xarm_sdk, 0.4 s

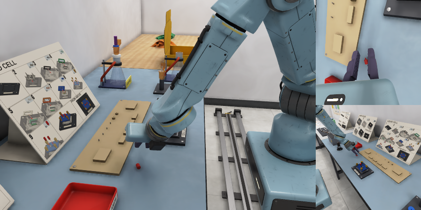R 502 130 56, 42 -47 -78, -88 -41 -22, 20. Base. Camera 381 765 459, 13 -91 -40, -99 -14 1
arm.set_servo_cartesian([502.0, 130.2, 56.4, -164.0, -35.9, -74.4])
arm.set_gripper_position(236)
base.move(0.0, 0.0, 0.0)

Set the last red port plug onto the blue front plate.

arm.set_servo_cartesian([509.4, 168.3, 32.3, -180.8, -50.0, -61.4])
base.move(0.0, -0.1, 0.0)
